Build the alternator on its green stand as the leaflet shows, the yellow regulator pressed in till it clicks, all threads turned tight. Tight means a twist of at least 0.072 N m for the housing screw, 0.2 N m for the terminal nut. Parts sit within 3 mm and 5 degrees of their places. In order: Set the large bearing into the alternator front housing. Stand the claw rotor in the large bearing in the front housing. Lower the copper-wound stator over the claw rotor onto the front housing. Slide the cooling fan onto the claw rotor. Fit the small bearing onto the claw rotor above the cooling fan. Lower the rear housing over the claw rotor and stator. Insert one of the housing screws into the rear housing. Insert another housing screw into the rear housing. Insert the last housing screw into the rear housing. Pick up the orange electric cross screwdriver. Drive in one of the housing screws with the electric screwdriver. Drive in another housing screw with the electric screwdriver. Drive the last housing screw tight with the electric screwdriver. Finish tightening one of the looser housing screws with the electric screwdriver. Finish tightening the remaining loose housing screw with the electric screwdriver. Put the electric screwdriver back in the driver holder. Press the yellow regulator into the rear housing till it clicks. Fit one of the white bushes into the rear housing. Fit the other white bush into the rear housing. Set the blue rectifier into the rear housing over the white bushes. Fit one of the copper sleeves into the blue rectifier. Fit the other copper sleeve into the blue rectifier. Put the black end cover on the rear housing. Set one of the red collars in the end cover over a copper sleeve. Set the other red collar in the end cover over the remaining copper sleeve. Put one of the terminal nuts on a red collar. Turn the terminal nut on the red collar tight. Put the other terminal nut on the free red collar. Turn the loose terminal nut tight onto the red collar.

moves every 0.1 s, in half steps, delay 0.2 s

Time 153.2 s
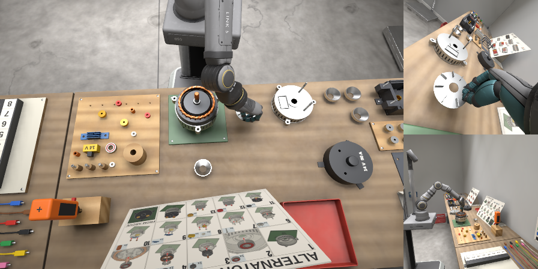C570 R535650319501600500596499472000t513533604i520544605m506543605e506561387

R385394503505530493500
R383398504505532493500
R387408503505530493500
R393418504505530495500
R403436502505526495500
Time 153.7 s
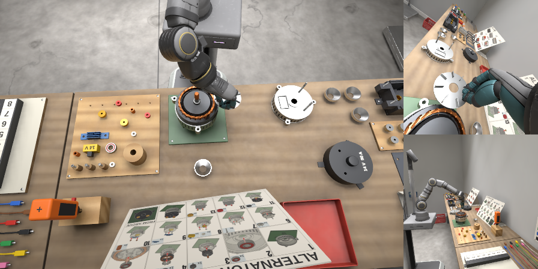C570 R513628320506600502588496453000t513533604i520544605m506543605e498551397

R411456503503524495500
R427484502503520495500
R441510502502516498500
R465528500502510498500
R482532499
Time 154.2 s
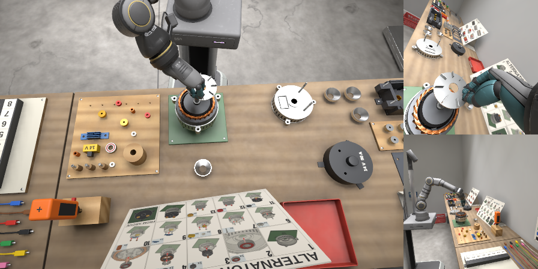C570 R494618321510599504578495438000t513533604i520544605m506543605e493548402

R494522499
R498512500
hold
hold
hold
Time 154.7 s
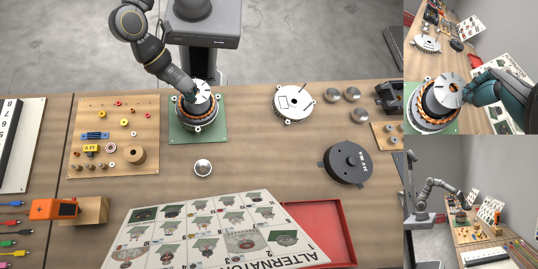C570 R491623321510599504576494435000t513533604i520544605m506543605e492549401

R500504498500500498500
R500508498
R500514498499500496500
R500516500
R500518500
R500522500
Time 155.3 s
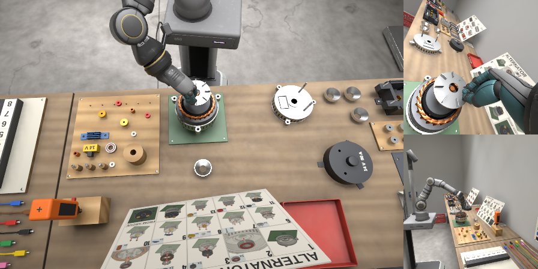C570 R491625320512599503576493435000t513533604i520544605m506543605e492549400

R500530500
R500540500
R498540500
R498534498t502510496i498494498
R498522500
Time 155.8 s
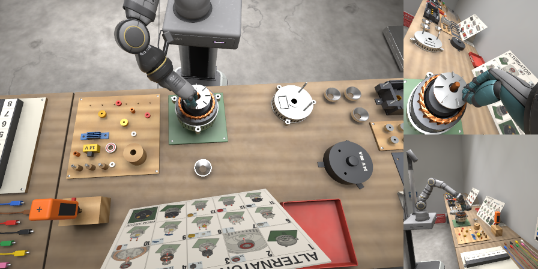C570 R491631320512599503576493435000t513533604i520544605m506543605e492551398

hold
hold
hold
R500500498502500498500
R500504498503500495500
R498508498
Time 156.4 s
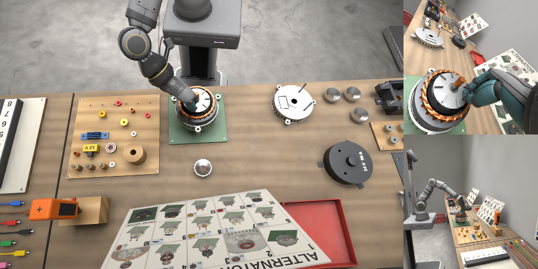C570 R491635320512599503576493435000t513533604i520543605m506543605e492552395

R498510500
R498510500
R500508500
R500506500
hold
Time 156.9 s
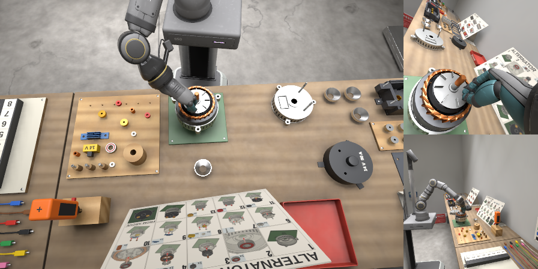C570 R491636320514599505576492435000t514533604i520544605m506543605e491553394

hold
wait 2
Rt501506498i499497499m500498499
Rt500501500i500499500m500499500
Rt500499500i500501500m500501500
Rt500499500i500501500m500502500
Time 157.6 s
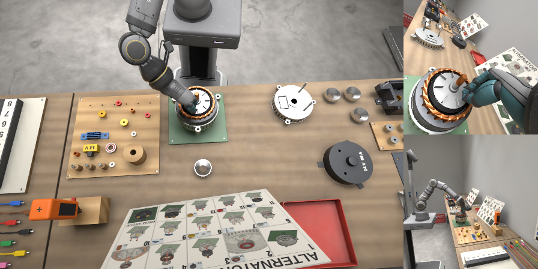C570 R491637320514599505576492435000t513533604i520544605m506543605e491553394

Rt500498500i500502500m500503500
Rt500498500i500503500m500503500
Rt500494500i500507500m500507500
Rt500495500
Rt500497500m500505500
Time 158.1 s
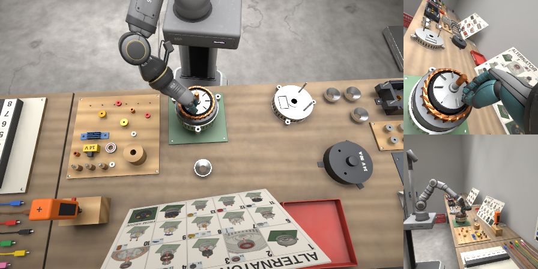C570 R491637320514599505576492435003t513530604i520546606m506546605e491553394

hold
hold
hold
R496482501t500496500i500504500m500504500
R491466497500504500500t500491500i500510500m500509500
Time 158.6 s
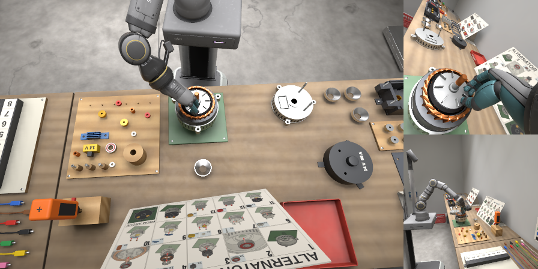C570 R491637320514599505576492435013t513526604i520552606m506552605e491553394

R470462491498510502500t500485500i500515500m500514500
R444474481499520504500t500485500i500514500m500514500
R412496470499530506500
R390514462499540506500
R375530458499544506500
